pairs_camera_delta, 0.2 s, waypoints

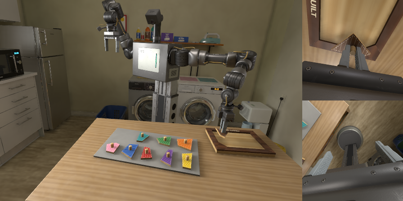R -273 -352 1215, -4 95 32, -75 -24 62, 110. L 405 165 987, -5 95 32, 0 32 -95, 14. Base. Camera 543, 5 -95 -32

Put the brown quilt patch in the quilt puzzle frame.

R: position x=+0 y=+0 z=+0 | L: position x=+0 y=+5 z=+1 rotation rx=+0.1 ry=-0.3 rz=-0.1 grip=-14 | base forward=+0 left=+0 turn_left=+0.0
